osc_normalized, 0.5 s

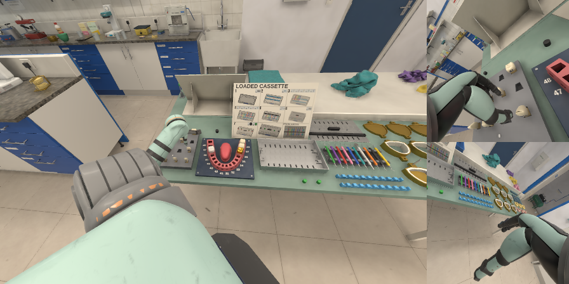R 438 -224 1041, 0 0 -100, 100 0 0, 81, tips 13 -10 103, 18 89 104, 3 90 105. L 271 582 881, 0 0 -100, -39 -92 0, 22, tips 13 -15 104, 13 -63 106, 5 -36 62. Base. Head 52 45. Camera 77 66 1430, 39 55 -74, 78 -62 -5

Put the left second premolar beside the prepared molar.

[-0.002, 0.000, 0.001, 0.000, 0.000, 0.000, -1.00, 0.000, 0.000, 0.000, 0.000, 0.000, 0.000, 0.000, 0.000, 0.000, -0.434, 0.363, -0.089, 0.006, 0.003, -0.525, 0.44, 0.000, 0.000, 0.000, 0.000, 0.000, 0.000, 0.000, 0.000, 0.000, 0.000, 0.000, 0.000, 0.000, 0.000]
